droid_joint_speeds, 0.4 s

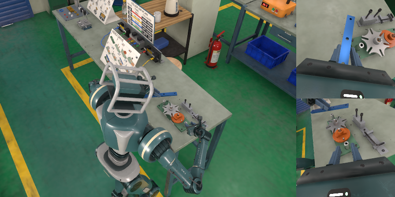R joints 15 41 -24 110 -100 58 -43, 456 -122 91, 32 78 -54, 92 -38 0, 32. L joints 22 54 -34 110 -123 50 0, 508 225 73, 57 -42 -71, -58 -81 0, 29. Torso joints 449. Base. Camera -449 -679 1467, 46 49 -74, 74 -67 1

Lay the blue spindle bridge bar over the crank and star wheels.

[0.00, 0.00, 0.00, 0.00, 0.00, 0.00, 0.00, 0.71, 0.34, -0.19, -0.20, -0.16, 0.59, 0.21, -0.83, 1.00, 0.000, 0.000, 0.000, 0.000]
